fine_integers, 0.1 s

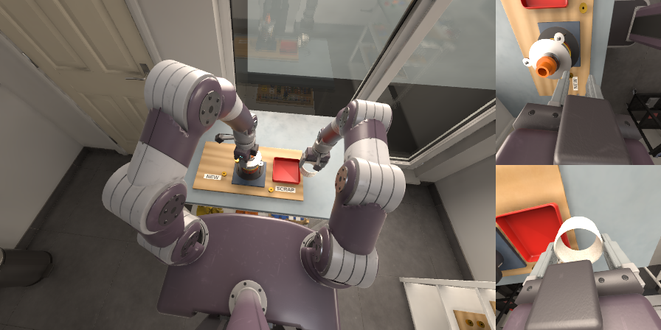R 483 -241 103, 0 0 -100, -1 -100 0, 84. L 381 62 257, 1 -1 -100, -98 21 -1, 33. Base. Head 7 60. Camera 9 7 885, 49 6 -87, 12 -99 0
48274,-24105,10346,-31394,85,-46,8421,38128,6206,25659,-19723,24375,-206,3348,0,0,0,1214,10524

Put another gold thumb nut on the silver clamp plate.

48234,-24082,10439,-31396,85,-55,7424,37096,4402,24587,-25262,18727,-177,3347,-5,23,0,1212,10523
